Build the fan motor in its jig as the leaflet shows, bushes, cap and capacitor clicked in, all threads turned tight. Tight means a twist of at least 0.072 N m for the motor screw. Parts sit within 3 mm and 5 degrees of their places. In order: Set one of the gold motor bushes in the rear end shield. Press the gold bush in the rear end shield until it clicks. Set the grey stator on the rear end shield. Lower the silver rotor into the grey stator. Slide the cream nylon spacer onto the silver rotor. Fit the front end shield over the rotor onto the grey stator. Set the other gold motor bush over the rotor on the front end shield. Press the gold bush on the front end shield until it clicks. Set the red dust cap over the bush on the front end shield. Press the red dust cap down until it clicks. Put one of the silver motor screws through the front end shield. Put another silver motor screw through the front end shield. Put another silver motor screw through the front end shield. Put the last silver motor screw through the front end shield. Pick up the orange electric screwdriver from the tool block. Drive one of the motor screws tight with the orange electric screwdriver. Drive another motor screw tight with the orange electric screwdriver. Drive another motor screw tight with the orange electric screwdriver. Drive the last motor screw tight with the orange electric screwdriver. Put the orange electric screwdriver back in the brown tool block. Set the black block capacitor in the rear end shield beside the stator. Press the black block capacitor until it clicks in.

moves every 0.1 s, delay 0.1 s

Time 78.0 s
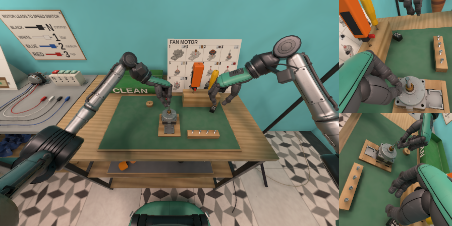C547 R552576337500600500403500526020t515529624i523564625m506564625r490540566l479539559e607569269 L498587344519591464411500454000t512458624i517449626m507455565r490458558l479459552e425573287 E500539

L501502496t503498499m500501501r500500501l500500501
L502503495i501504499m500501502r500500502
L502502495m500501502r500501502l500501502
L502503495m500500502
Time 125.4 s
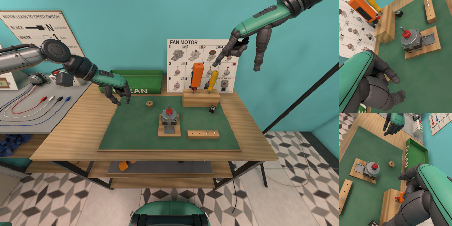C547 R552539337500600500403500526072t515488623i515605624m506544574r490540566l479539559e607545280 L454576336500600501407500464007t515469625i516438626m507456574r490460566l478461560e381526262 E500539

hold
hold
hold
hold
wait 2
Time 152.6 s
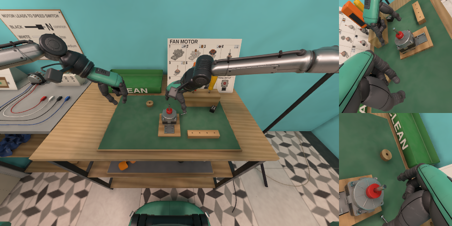C547 R508588347508600506432501574063t515494624i515600625m506543574r490540566l479539559e594517289 L452576337500600500403500475007t515469625i516438626m507456574r490460566l478461560e382525263 E500539

R505505501500503501500t500513491i500491499
R506506502499503501500t501513483i500490490
R506506503499504501500i500489484
R506507503500504501500t500509491i501490484
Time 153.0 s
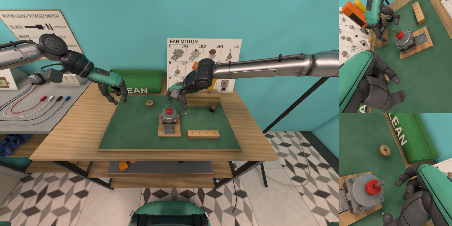C547 R510591347507600504436501576035t517513612i515584620m506543574r490540566l479539559e595518288 L452576337500600500403500475007t515469625i516438626m507456574r490460566l478461560e382525263 E500539

R506507503500505501500t500510497i501491491
R507508502500505501500t501512499i502490497
R507508502499505501500t501510500i501489500
R507508502499504501500i501490500
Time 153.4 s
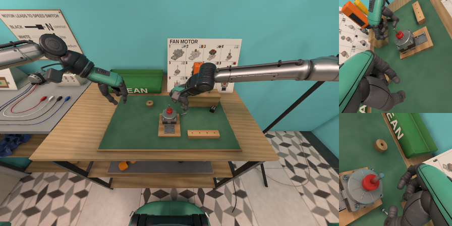C547 R513594348505600504441500581016t517526606i517571608m506543574r490540566l479539559e596520288 L452576337500600500403500475007t515469625i516438626m507456574r490460566l478461560e382525263 E500539

R507508503499504501500i500495500
R507509503500505501500i500499500
R507509503500505501500t500499498i501494497m500500499r500500499l500500499
R507509502500505501500t500497500i500498500m499500500r499500500l501500500
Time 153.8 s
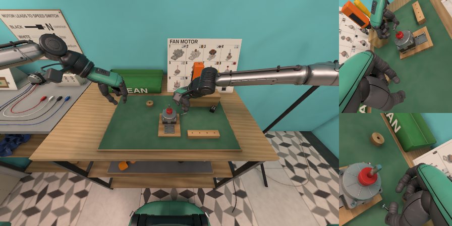C547 R516597350504600502446500584009t518530607i518564608m506543574r490540566l479539559e597522288 L452576337500600500403500475007t515469625i516438626m507456574r490460566l478461560e382525263 E500539

R506508503500504501500t500501500i500499500
R506509502499504501500t501509497i501493497m500500498r500500498l500500499e499502501
R506509502499505501500t500501500i500501500m501500500r501500500l500500501
R505509502499505501500t500499501m500500501l500500501
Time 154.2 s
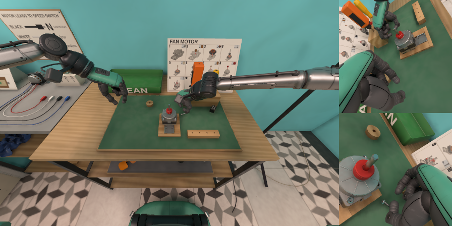C547 R518601351503600501451500587002t518534605i519558606m506543573r490540565l479539559e598523288 L452576336500600500403500475007t515469625i516438626m507456574r490460566l478461560e382525263 E500539

R505509502500504501500i499504502r500500501l500500501
R504508502500504501500
R504507501500504501500
R504506501500503501500
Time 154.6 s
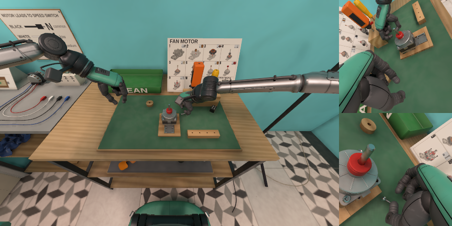C547 R520604351501600501457500590007t518531607i518562607m506543574r490540566l479539560e598525288 L452576336500600500403500475007t515469625i516438626m507456574r490460566l478461560e382525263 E500539

R504506501499503501500
R503505501499503500500
R502505501500503500500
R501504501
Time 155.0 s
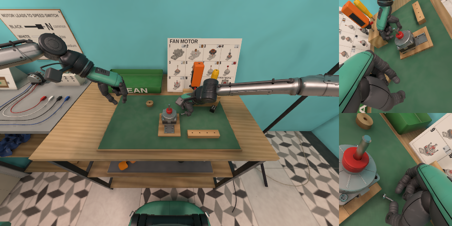C547 R521607352501600500461501592007t518531607i518562608m506543574r490540566l479539560e599527288 L452576336500600500403500475007t515469625i516438626m507456574r490460566l478461560e382525263 E500539

R501503500500501501500
R501501500
hold
hold
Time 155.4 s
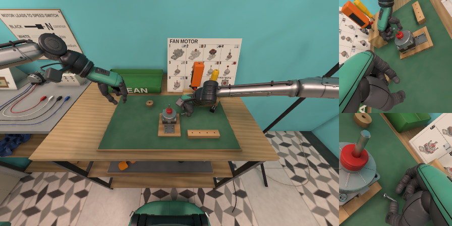C547 R522608352500600500462500593007t518531607i518562608m506543574r490540566l479539560e599528288 L452576336500600500403500475007t515469625i516438626m507456574r490460566l478461560e382525263 E500539

R500503501500494499500
R500506503500489499500
R500508502500490500500
R500508501500494500500
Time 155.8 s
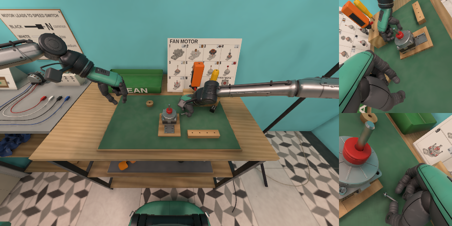C547 R522610353501600500454501589007t518531607i518562608m506543574r490540566l479539560e599528288 L452576336500600500403500475007t515469625i516438626m507456574r490460566l478461560e382525263 E500539

R500508500
R499507500e497501502
R500505499e498500501
Re498499501
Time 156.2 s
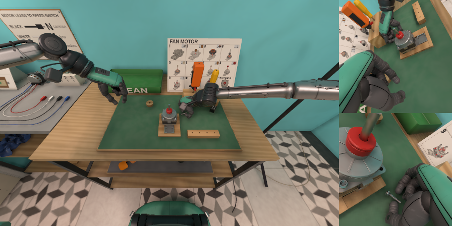C547 R522613353501600500451500587007t518531606i518562607m506543574r490540566l479539560e598529288 L452576336500600500403500475007t515469625i516438626m507456574r490460566l478461560e382525263 E500539

hold
Rt500503500i500498501
Rt500505500i500496501
hold
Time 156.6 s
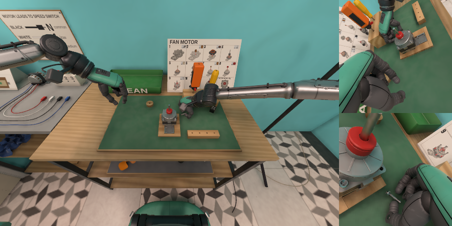C547 R522613353501600500451500587005t518532606i518562607m506543574r490540566l479539560e598529289 L452576337500600500403500475007t515469625i516438626m507456574r490460566l478461560e382525264 E500539

R500503499i501495500
Ri501495500
Rt500501500
Rt500502500i500495500
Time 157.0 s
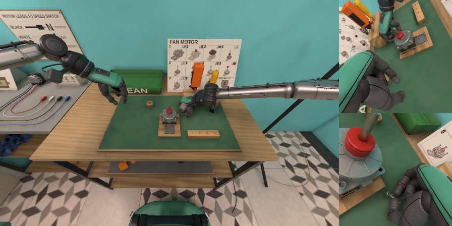C547 R522613354500600500451500587000t518536606i519558608m506543574r490540566l479539560e598529289 L452576337500600500403500475007t515469625i516438626m507456574r490460566l478461560e382525263 E500539

Rt500502500
Rt500502500i500495500
Rt500502500i501495500
Rt500503500
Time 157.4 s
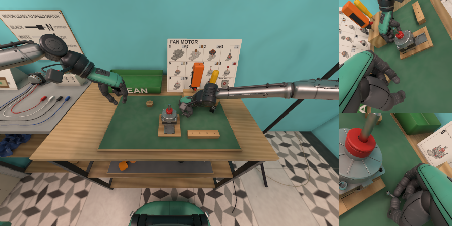C547 R522613354500600500451500587000t518538606i519555608m506543574r490540566l479539560e598529289 L452576337500600500403500475007t515469625i516438626m507456574r490460566l478461560e382525263 E500539

Rt500504500i501496500
Rt500500499i500499499
Rt500502498i500497498m500500498r500500498l500500498
Ri500496498m500500497r500500497l501500497
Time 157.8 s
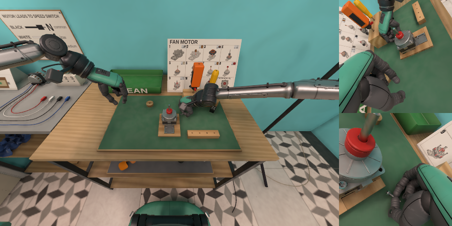C547 R522613353500600500451500587000t518540606i519554608m506543574r490540566l479539560e598529289 L452576337500600500403500475007t515469625i516438626m507456574r490460566l478461560e382525263 E500539

Rm500500497
Rm500500497r500500497l501501497
Rm500500497r500500497
Rm500500497r500500497l500500498
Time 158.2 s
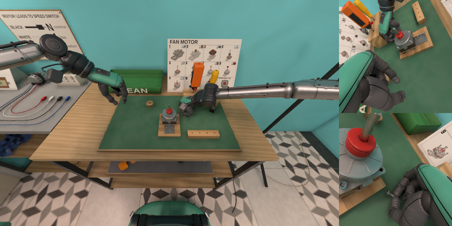C547 R522613353500600500451500587000t518540606i519554607m506543570r490540562l479540556e598529289 L452576337500600500403500475007t515469625i516438626m507456574r490460566l478461560e382525263 E500539

Rm500500497r500500497l500500498
R501501498
R501499498m500500497r500501498l500501498
R501496499
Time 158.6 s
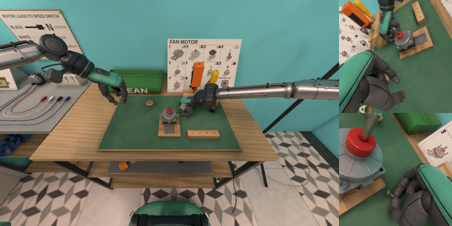C547 R522613353501600500451500587000t518540606i519554608m506543567r491540559l479540554e598529289 L452576337500600500403500475007t515469625i516438626m507456574r490460566l478461560e382525263 E500539

R500493500
R500492500t501503498m500501499r499501499l500501499
R500492499
R500494500
